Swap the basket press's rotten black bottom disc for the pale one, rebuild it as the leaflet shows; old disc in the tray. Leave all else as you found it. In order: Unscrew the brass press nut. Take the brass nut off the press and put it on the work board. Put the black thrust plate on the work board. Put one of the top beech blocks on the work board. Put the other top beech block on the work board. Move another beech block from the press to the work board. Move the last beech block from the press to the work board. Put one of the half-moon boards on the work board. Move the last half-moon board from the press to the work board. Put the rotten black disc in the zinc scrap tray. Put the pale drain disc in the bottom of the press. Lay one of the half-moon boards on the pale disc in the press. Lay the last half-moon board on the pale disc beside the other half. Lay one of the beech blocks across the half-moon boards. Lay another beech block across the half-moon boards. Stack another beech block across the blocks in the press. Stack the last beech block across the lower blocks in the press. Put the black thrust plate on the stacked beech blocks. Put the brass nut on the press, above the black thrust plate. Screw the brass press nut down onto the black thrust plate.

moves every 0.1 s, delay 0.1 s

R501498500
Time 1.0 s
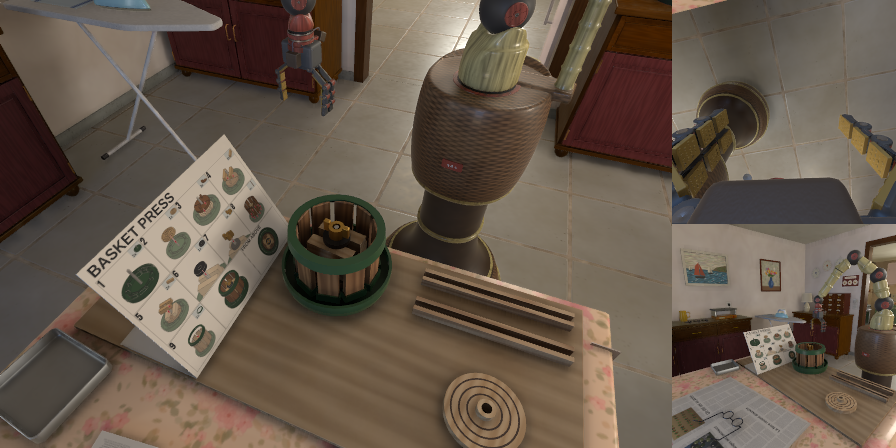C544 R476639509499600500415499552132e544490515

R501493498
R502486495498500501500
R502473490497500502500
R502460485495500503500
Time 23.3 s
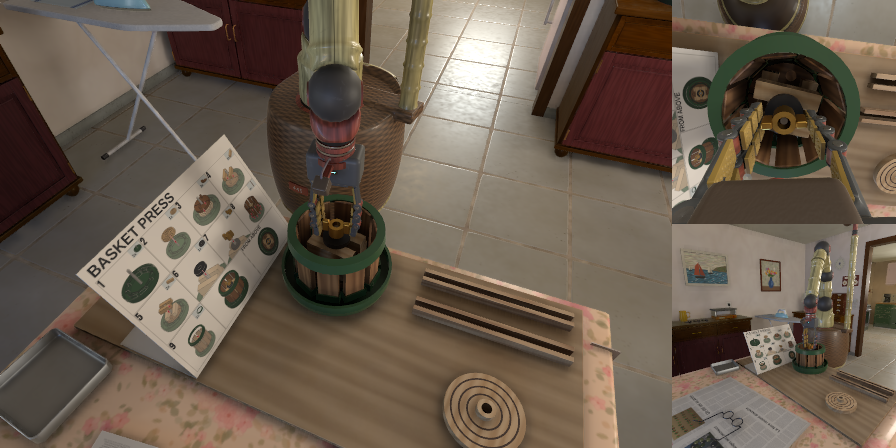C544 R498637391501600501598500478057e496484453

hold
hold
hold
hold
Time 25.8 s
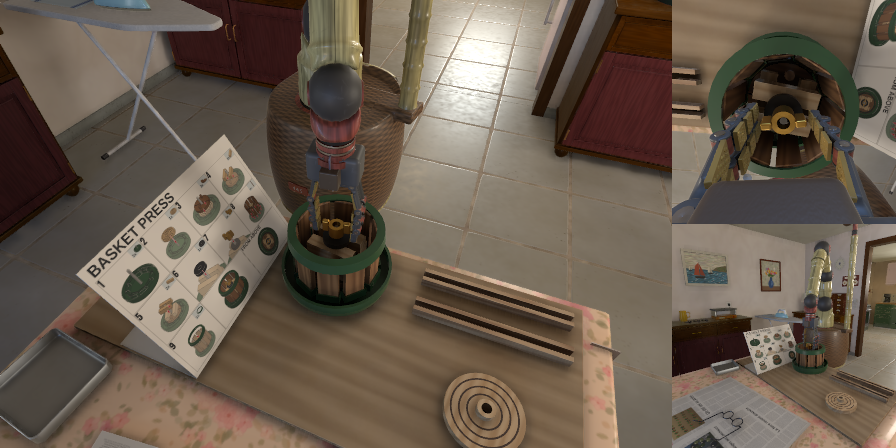C544 R498637390500600500407500536065e496484453

R499498502500559501500
R499498502501559501500
R500499501501558501500
R500498501500552500500
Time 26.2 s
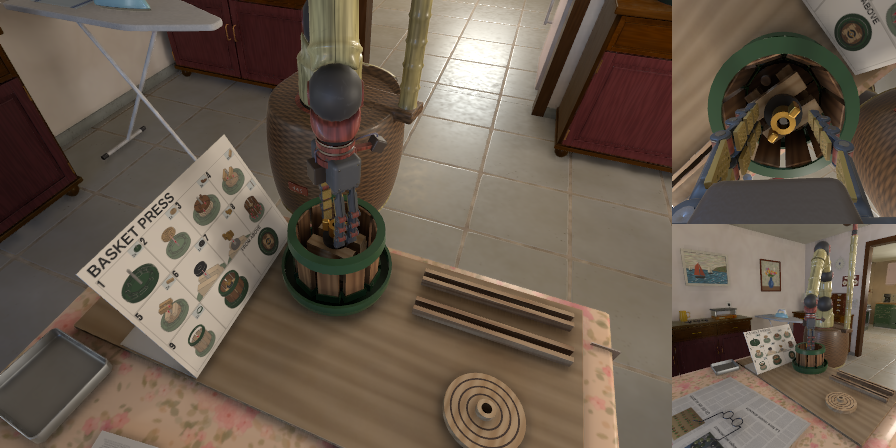C544 R498637391500600501463499593063e496484453

R500498501499543500500
R500498502499526500500
hold
hold
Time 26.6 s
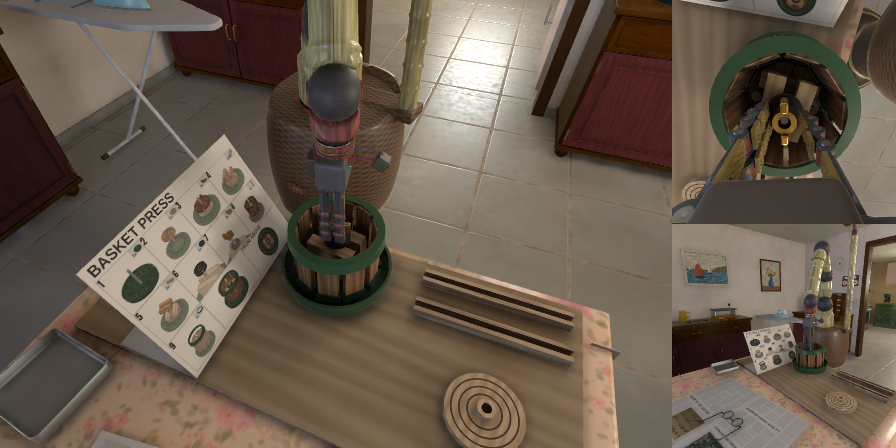C544 R498637391501600500522500598038e496484453

R500499501500499500482
hold
R499498501
hold
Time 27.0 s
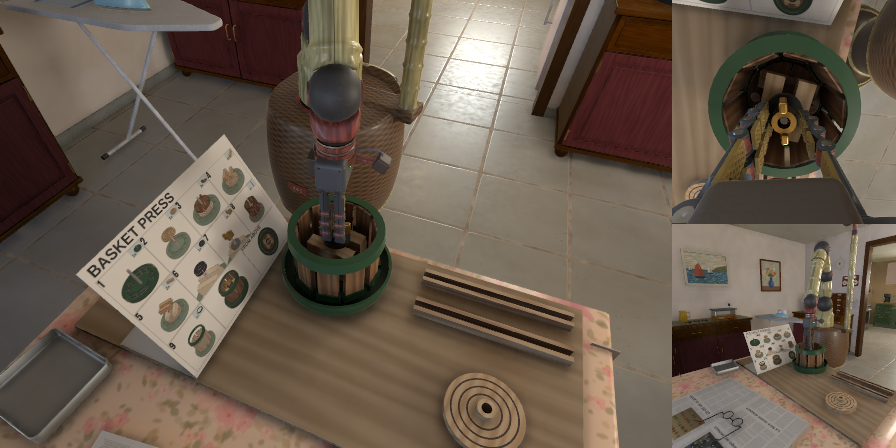C544 R498637391501600500522500597038e496484453

hold
hold
hold
hold
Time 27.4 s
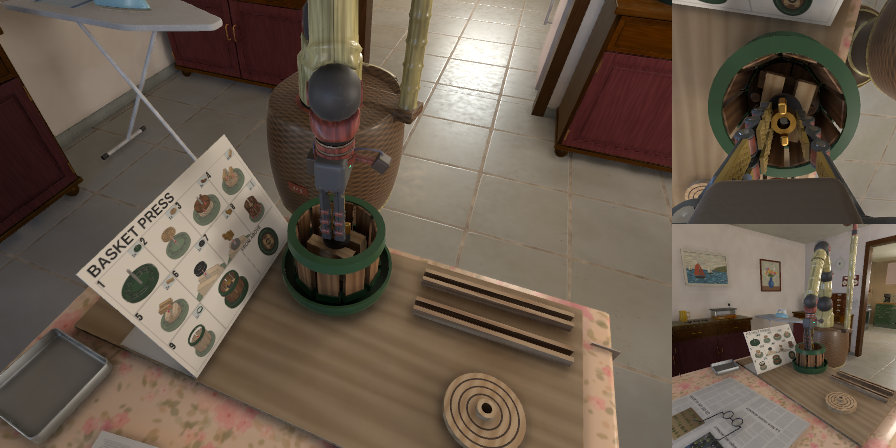C544 R498637391501600501522499597029e496484453

R500498501500498500500
R500498501500485500500
R500498501500469500500
R500498501500454500500
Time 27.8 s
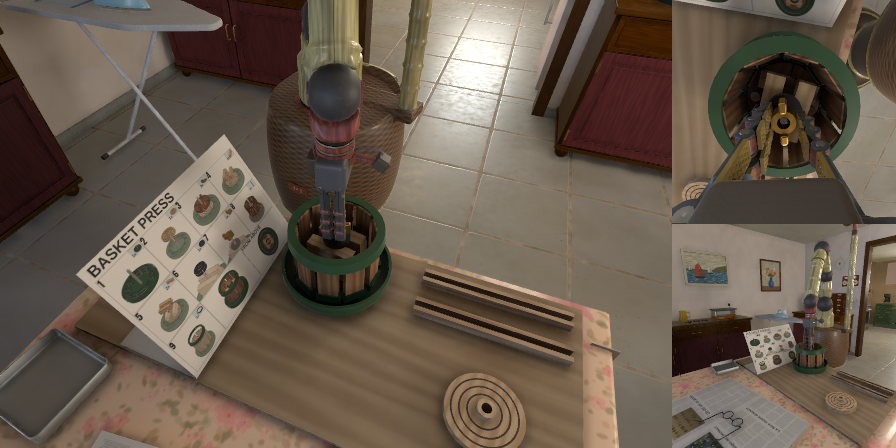C544 R498637391500600501510499600029e496484453

R500498501500445499500
R500498501500441499500
R500498501500441499500
R500498501500441499500
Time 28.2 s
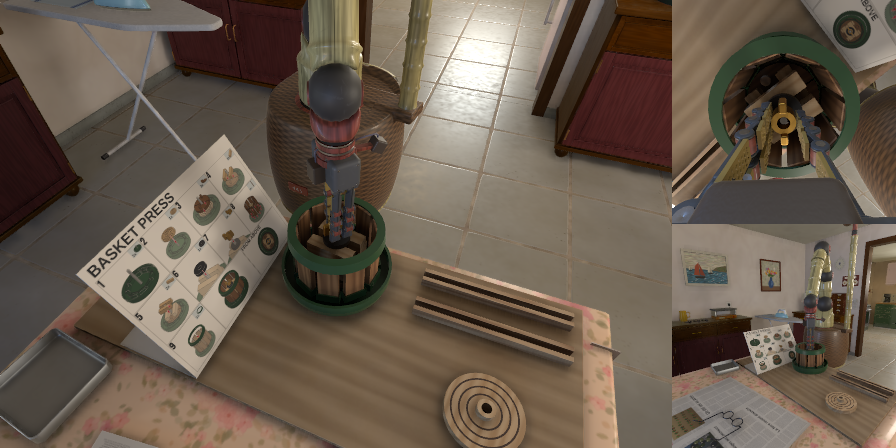C544 R498637391500600501447500585029e496484453

R500498501500440499500
R500498502500440499500
R500498502500440499500
R500498502500441499500
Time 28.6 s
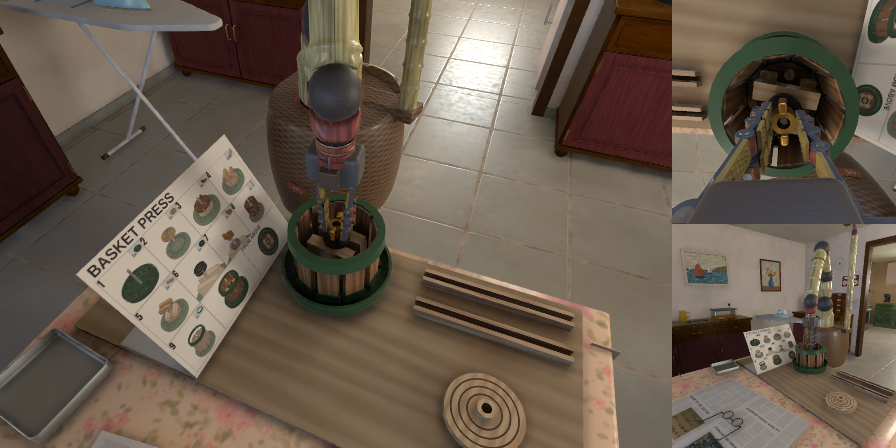C544 R498637390500600501400500508029e496484453

R500498502500441499500
R499498502500440499500
R499498502500440499500
R499498502500440499500
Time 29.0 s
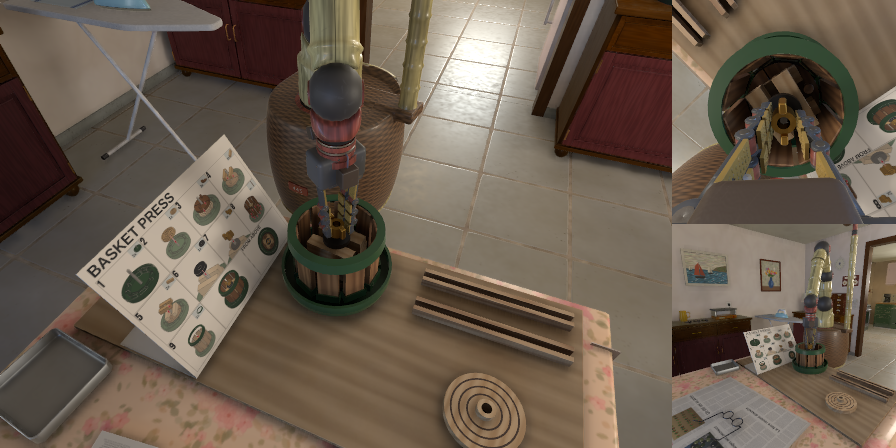C544 R498637390500600500420500440029e496484453

R499498502500440499500
R499498502500440499500
R499498502500441499500
R498498502500441500500
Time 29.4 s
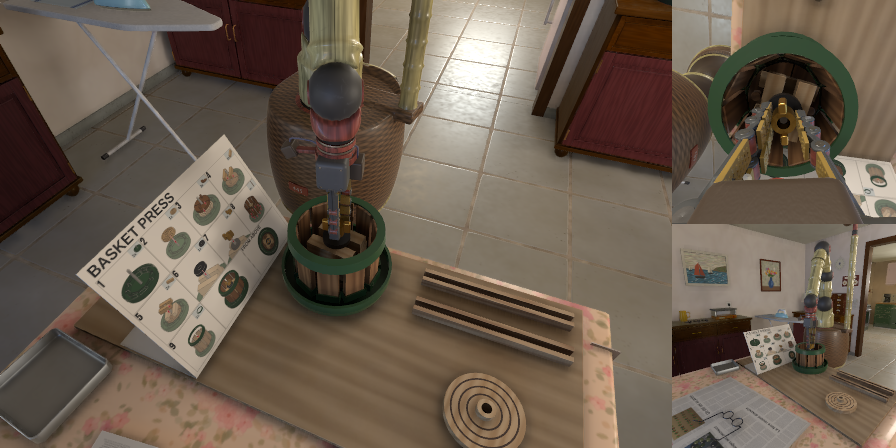C544 R498637390501600500501500400029e496484454

R498498502500440500500
R498498501500440500500
R498498501499442500500
R498498501499448500500
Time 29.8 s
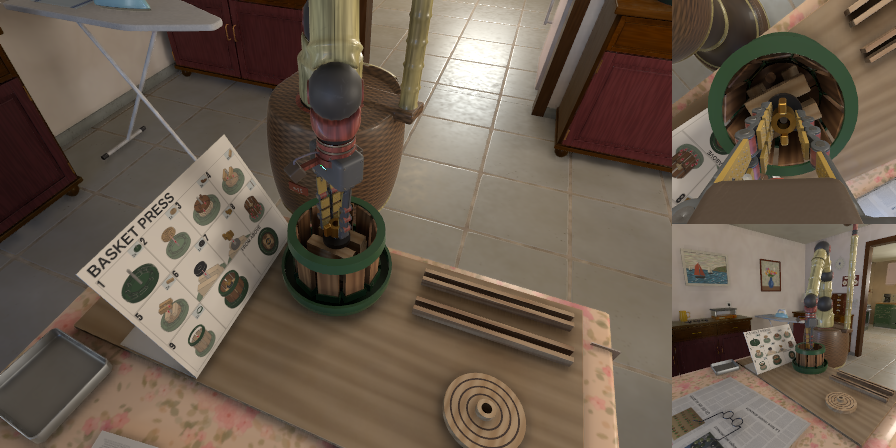C544 R498637391501600501567500426029e496484454

R498498501500457500536
R498498501500474500500
hold
hold
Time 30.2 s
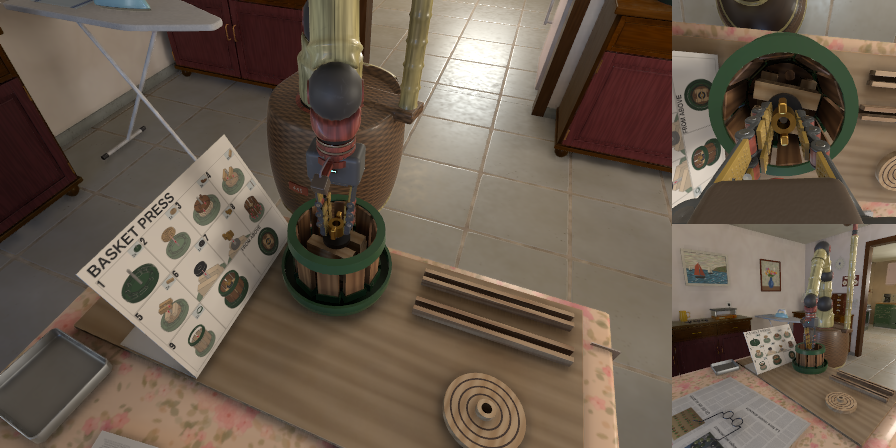C544 R498636391501600501597500477029e496484454

hold
hold
hold
hold
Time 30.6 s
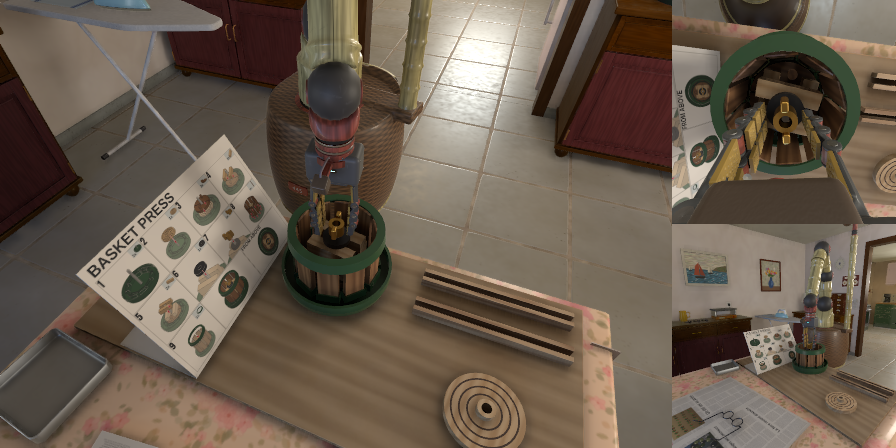C544 R498636391500600501597500477057e496484454

hold
hold
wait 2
R500498501500515500500
R500498501500532500500
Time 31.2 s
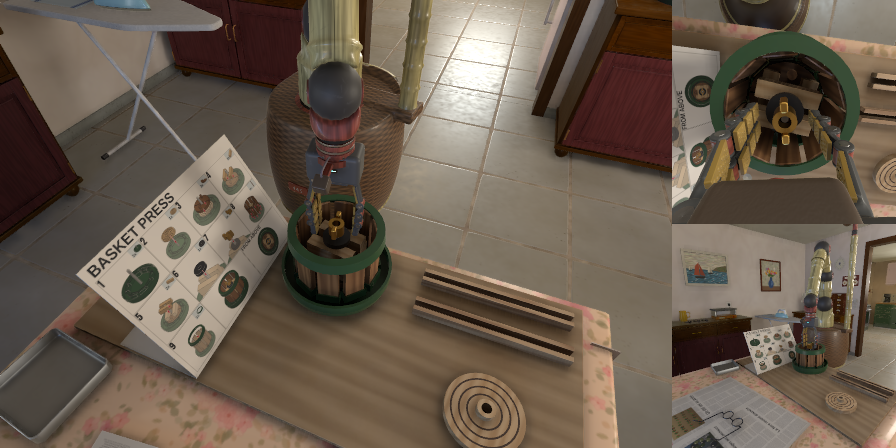C544 R498636391500600501597500477065e496484454

R500499501500547501500
R500499502500554501500
R500499502500558501500
R499498501500560501500
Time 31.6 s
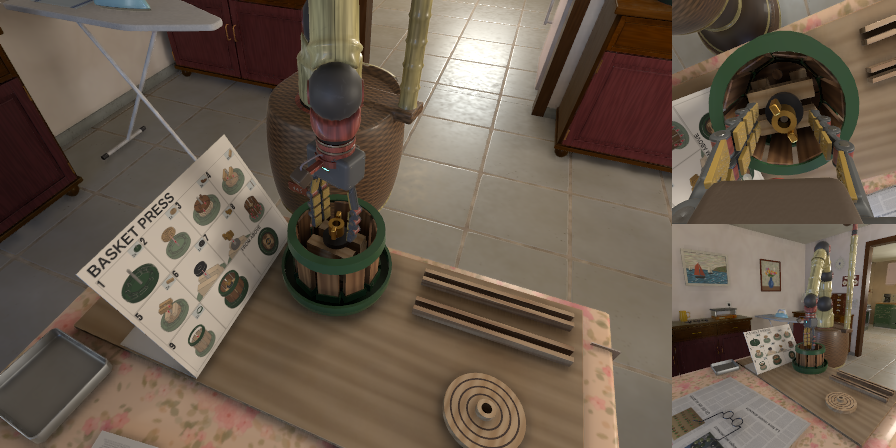C544 R498637391500600501562500421065e496484454

R499498501500560501500
R500498501500559501500
R500499502500559501500
R500498501500560501500
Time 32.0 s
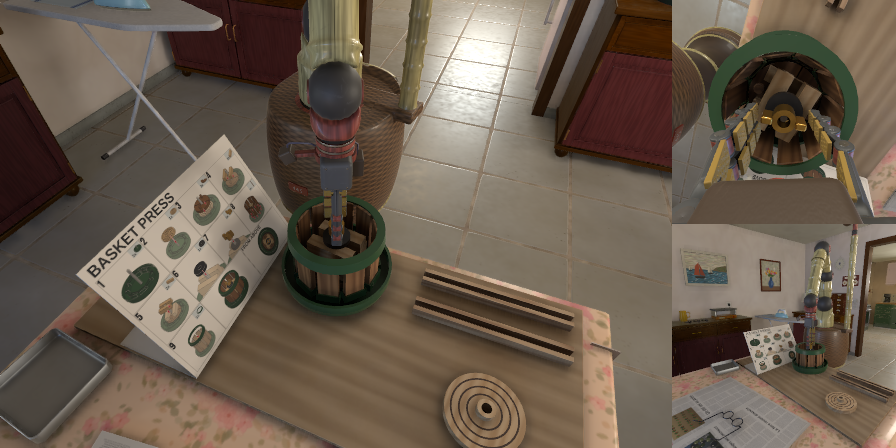C544 R498636391500600501483501401065e496484454

R500498501500560501500
R500498501500559500500
R499499502500559500500
R499499502500559501500
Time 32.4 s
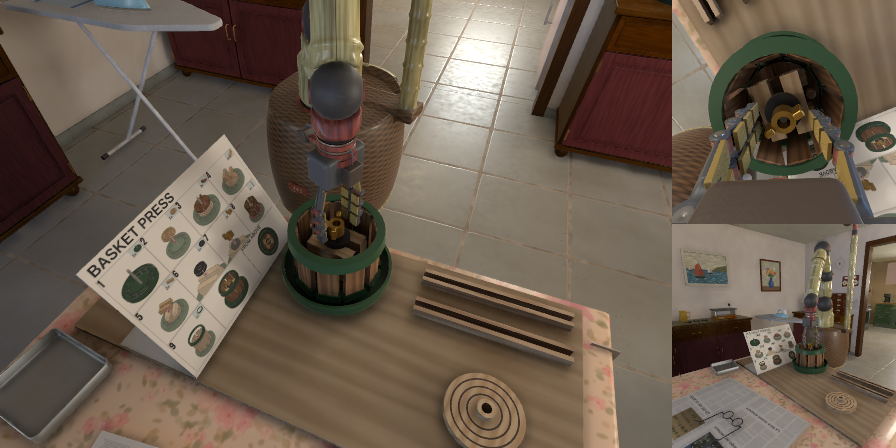C544 R498636391501600501416501446065e496484454

R499498501500559501500
R500498501500559501500
R500498501500560501500
R500498502500560501500
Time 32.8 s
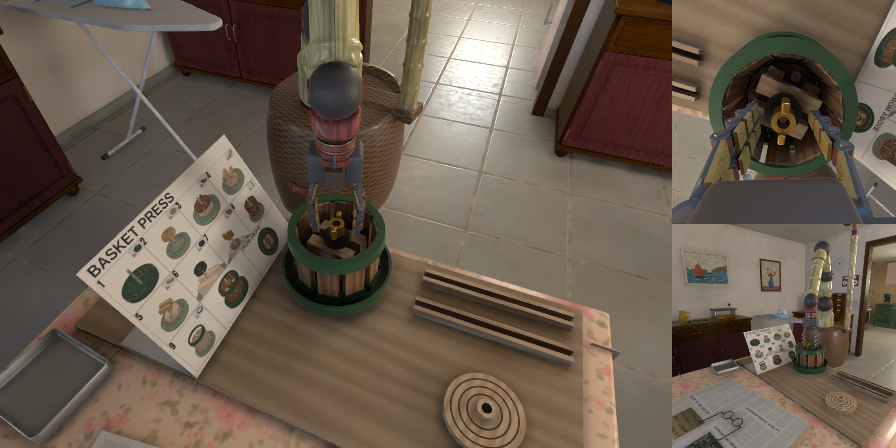C544 R498636391500600500403500525065e496484454

R500498501500560500500
R500499501500559500500
R500499501500559500500
R500499502500558501500
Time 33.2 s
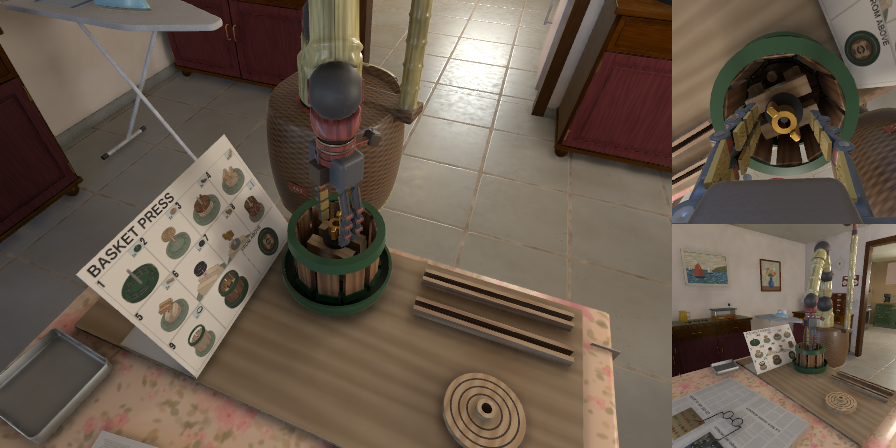C544 R498636390500600501454500589065e496484454

R499498502500552501500
R499498502500542501500
R500498501500525500500
R500498501500510500500
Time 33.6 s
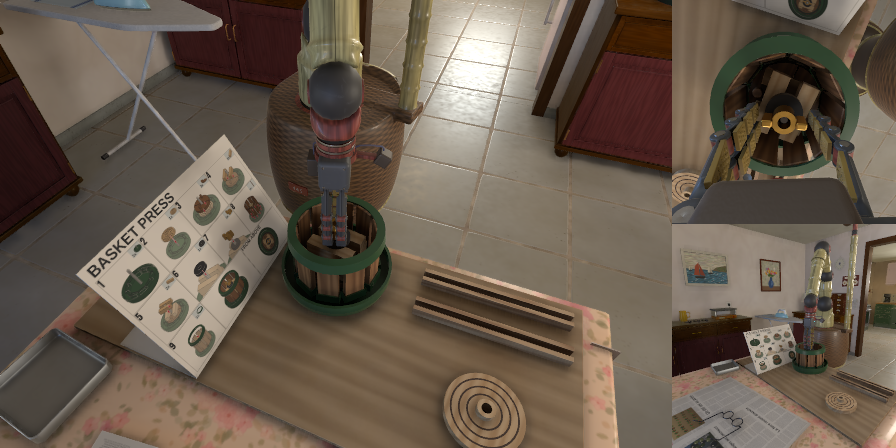C544 R498636391500600501519499598065e496484454

hold
R500498502500500500481
R500499502
hold
